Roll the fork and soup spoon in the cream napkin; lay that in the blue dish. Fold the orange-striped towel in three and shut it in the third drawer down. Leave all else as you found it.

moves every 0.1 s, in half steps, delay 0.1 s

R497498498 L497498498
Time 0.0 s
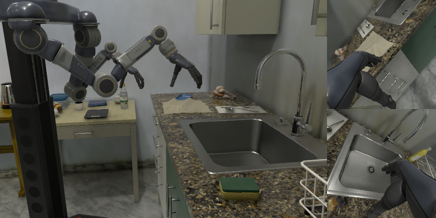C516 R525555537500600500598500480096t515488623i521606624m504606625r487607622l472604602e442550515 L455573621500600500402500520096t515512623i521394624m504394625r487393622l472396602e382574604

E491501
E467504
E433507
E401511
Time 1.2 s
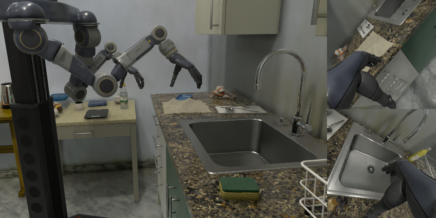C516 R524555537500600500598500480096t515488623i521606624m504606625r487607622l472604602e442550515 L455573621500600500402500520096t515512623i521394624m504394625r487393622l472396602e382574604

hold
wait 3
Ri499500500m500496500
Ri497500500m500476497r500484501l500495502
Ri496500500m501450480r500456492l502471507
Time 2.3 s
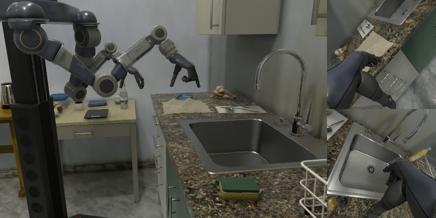C516 R524555537500600500598500480072t515488623i515605624m506545579r490540573l479538572e442550515 L455573621500600500402500520096t515512623i521394624m504394625r487393622l472396602e382574604

Rm500499495l500500490
Rm500500496r500501496l501500496
hold
R500496492499498498500r500500498
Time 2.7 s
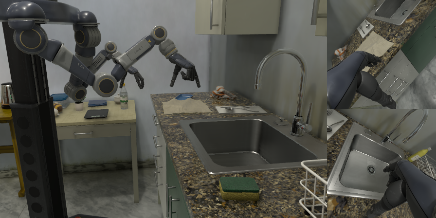C516 R525555537500600500598500480072t515488623i515605624m506544574r490540567l479539561e442550515 L455573621500600500402500520096t515512623i521394624m504394625r487393622l472396602e382574604

R505492482499498496500l500500499
R509490473499496496500e510500475
R513486463496492495500e514500461
R514484453494490493500e514500453
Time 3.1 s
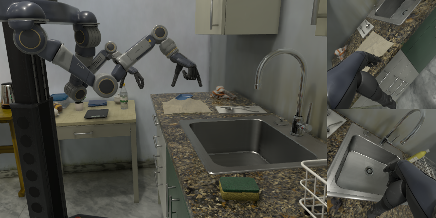C516 R527553532503600498599497484072t515488623i515605624m506544574r490540566l479539560e443550510 L455573621500600500402500520096t515512623i521394624m504394625r487393622l472396602e382575605

R514482444493490491500e512502445
R514484438493488490500e510502437
R510486433489486491500e505502430
R506488426488484493500e502502425
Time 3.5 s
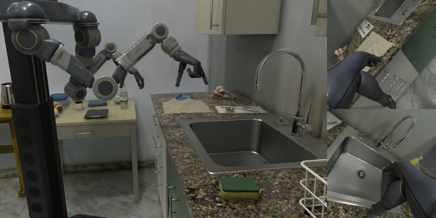C516 R531550518510599492599490493072t515488623i515605624m506544574r490540566l479539560e445550496 L455573621500600500402500520096t515512623i521394624m504394625r487393622l472396602e382574604

R501494423486482494500e498502418
R497500422486480494500e491502413
R491508424484478496500e482502412
R484516426485476498500e473504412
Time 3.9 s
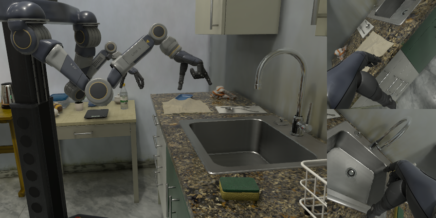C516 R531550501516597482598486510072t515488623i515605624m506544574r490540566l479539560e443551477 L455573621500600500402500520096t515512623i521394624m504394625r487393622l472396602e382574604

R476526428485476500500e464504415
R469532432487476504500e457504419
R463538440489476505500e451502422
R458542445491478505500e447502428
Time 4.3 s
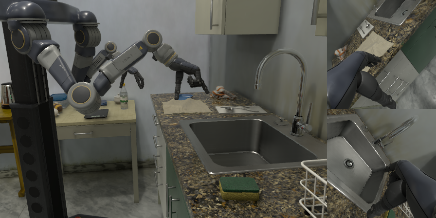C516 R525557486518595475595490529072t515488623i515605624m506544574r490540566l479539560e434552459 L455573621500600500402500520096t515512623i521394624m504394625r487393622l472396602e382574604

R453544451491478507500e445502436
R449544460494480508500e445502445
R449542466498482509500e445502453
R449540473500482508500e446502461
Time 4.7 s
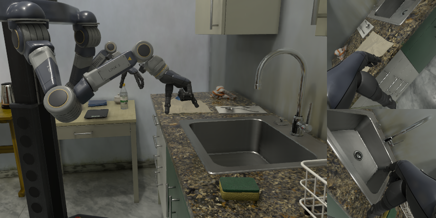C516 R515567477517595474590496544072t515488623i515605624m506544574r490540566l479539560e421553447 L455573621500600500402500520096t515512623i521394624m504394625r487393622l472396602e382575604

R451538480502484508500e449500466
R455534486502488506500e455500473
R462528490504490505500e461500480
R467520495504492505500e469500486
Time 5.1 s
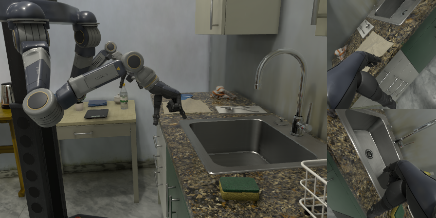C516 R505575473515596477585499553072t515488623i515605624m506544574r490540566l479539560e410553441 L455573620500600500402500520096t515512623i521394624m504394625r487393622l472396602e382575604

R476514494503494503500e478500489
R482510497e486500494
R490504501501498502500
hold
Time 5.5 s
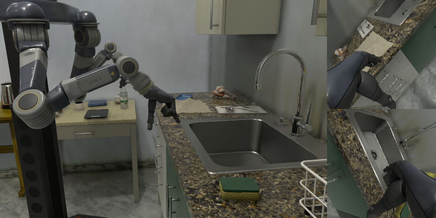C516 R501577473514597479583500556072t515488623i515605624m506544574r490540566l479539560e407553439 L455573620500600500402500520096t515512623i521394624m504394625r487393622l472396602e382575604

hold
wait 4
R496498501
hold
R498498501
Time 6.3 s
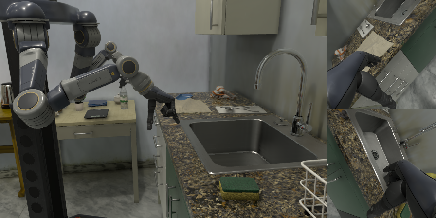C516 R501577473514597479583500556072t515488623i515605624m506544574r490540566l479539560e407553439 L455573620500600500402500520096t515512623i521394624m504394625r487393622l472396602e382575604

hold
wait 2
L501500496498500499500
L506500490495500497500
L508500485493502498500
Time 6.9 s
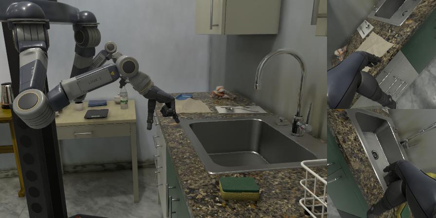C516 R501577473514597479583500556072t515488623i515605624m506544574r490540566l479539560e407553439 L456573619501600498402501520096t515512623i521394624m504394625r487393622l472396602e382575604

L511500478491502498500
L515500473491502496500e511504487
L519498470488504495500e514506482
L521496465486504494500e516506483
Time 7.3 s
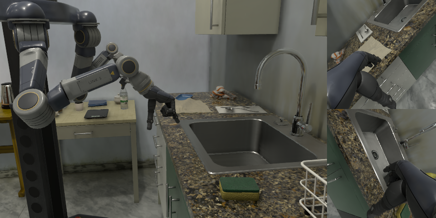C516 R501577473514597479583500556072t515488623i515605624m506544574r490540566l479539560e407553439 L460573613503600491403505522096t515512623i521394624m504394625r487393622l472396602e385576601

L526494460483504492500e518508483
L529492455483504492500e522508481
L532486450483506492500e526508482
L533482447481506491500e531508483
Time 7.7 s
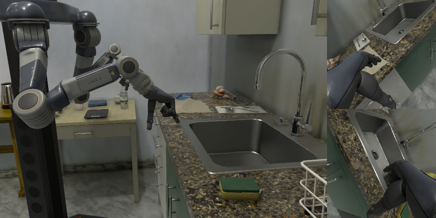C516 R501577473514597479583500556072t515488623i515605624m506544574r490540566l479539560e407553439 L467571603508597478404513524096t515512623i521394624m504394625r487393622l472396602e389577598

L535478447480508489500e533508483
L536472444482508488500e535506484
L538466442482508488500e537504485
L537462440482510488500
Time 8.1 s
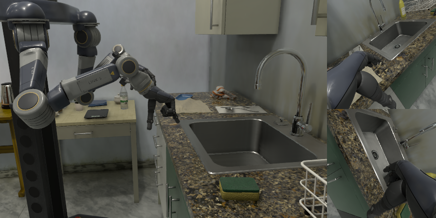C516 R501577473514597479583500556072t515488623i515605624m506544574r490540566l479539560e407553439 L475565589513592464407524528096t515512623i521394624m504394625r487393622l472396602e397579594

L537456440482512486500
L535452438484512486500
L531448440486514485500e547502497
L529446440488514487500e551500505
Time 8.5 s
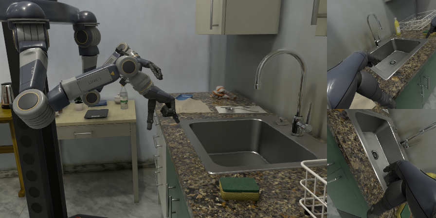C516 R501577473514597479583500556072t515488623i515605624m506544574r490540566l479539560e407553439 L484554575518586452413537533096t515512623i521394624m504394625r487393622l472396602e407579592

L526446443490514486500e553498510
L519446443492516486500e551496513
L516448444496516487500e552492517
L512452445499514488500e553490520
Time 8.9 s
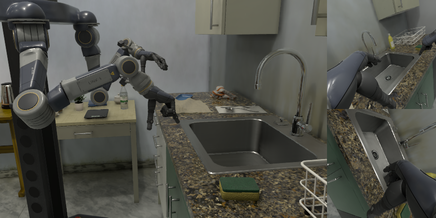C516 R501577473514597479583500556072t515488623i515605624m506544574r490540566l479539560e407553439 L489543562520582446421546540096t515512623i521394624m504394625r487393622l472396602e419578595

L506458448501514489500e551488525
L501464452504516491500e550486532
L498472455506516492500e548482537
L495484458509514493500e542480540
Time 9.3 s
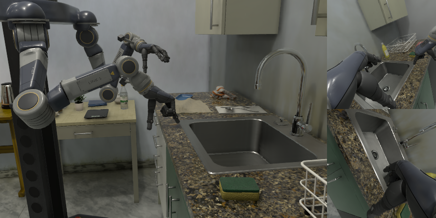C516 R501577473514597479583500556072t515488623i515605624m506544574r490540566l479539560e407553439 L490535551519582446430550551096t515512623i521394624m504394625r487393622l472396602e430575602

L493492460511512495500e541478543
L490502465516512498500e539476545
L490512470516510500500e536474546
L489522476517508502500e530474548
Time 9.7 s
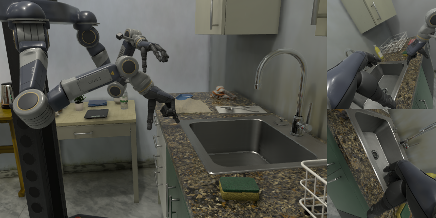C516 R501577473514597479583500556072t515488623i515605624m506544574r490540566l479539560e407553439 L489536543517587454436545562096t515512623i521394624m504394625r487393622l472396602e439570612

L489532484519508503500e527472551
L489538491521506502500e523468552
L488544495522504504500e518468551
L488550501521504507500e513468548
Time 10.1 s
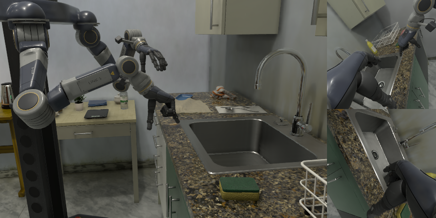C516 R501577473514597479583500556072t515488623i515605624m506544574r490540566l479539560e407553439 L487544541513594468437533571096t515512623i521394624m504394625r487393622l472396602e444563623

L490552509521502509500e511468547
L490554515521500509500e508468545
L489554520521500507500e505468542
L487554522519500509500e502470539
